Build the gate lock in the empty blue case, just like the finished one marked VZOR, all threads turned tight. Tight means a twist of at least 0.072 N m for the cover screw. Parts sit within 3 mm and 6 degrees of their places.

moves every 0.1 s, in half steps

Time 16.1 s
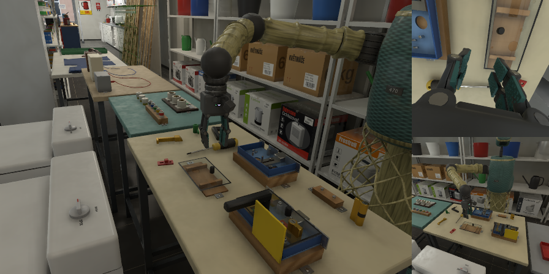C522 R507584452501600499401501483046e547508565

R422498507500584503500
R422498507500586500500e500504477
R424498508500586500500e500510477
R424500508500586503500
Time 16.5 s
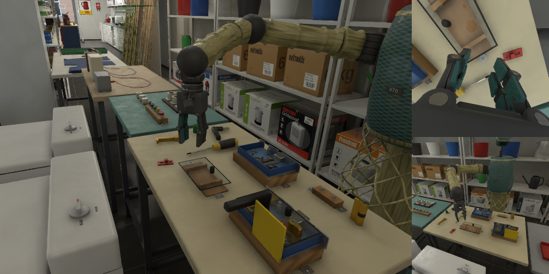C522 R490584454501600499411501545046e547508559

R422500507500584503500
R424500505500584500500
R425504507500584500500
R434512507500576503500
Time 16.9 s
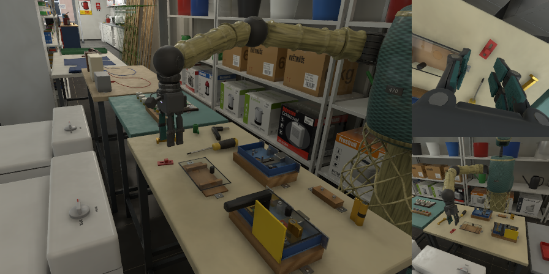C522 R474585455501600500454501589046e547511550

R445520507500562503500
R467526501501536501500
R487528499501514501500
R499518499
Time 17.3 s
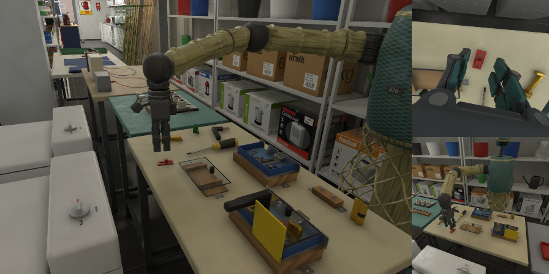C522 R468590456500600500477500597046e548515544

R501504501
hold
hold
R500512497500500500478
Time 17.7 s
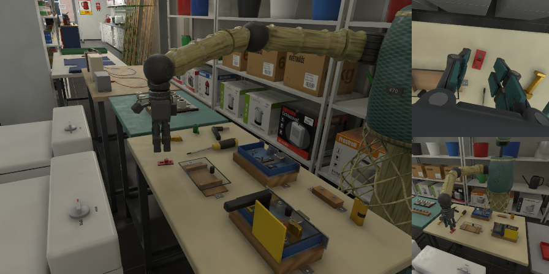C522 R468591456500600500476500597046e548515544

R500526497
R503546497
R503556497
R501546499
